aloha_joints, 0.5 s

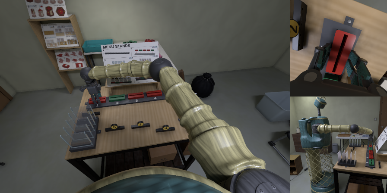R joints 90 9 75 67 96 76 -23, 870 107 7, 0 0 -100, 99 -16 0, 56. Torso joints 686. Base. Head -19 44. Camera 128 -27 672, 68 -23 -69, -32 -95 0
[1.565, 0.153, 1.301, 1.171, 1.670, 1.321, -0.404, 0.50, 0.686, 0.000, 0.000, 0.000, -0.330, 0.767]

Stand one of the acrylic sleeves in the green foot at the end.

[1.639, 0.175, 1.325, 1.264, 1.704, 1.370, -0.343, 0.50, 0.686, 0.000, 0.000, 0.000, -0.330, 0.767]
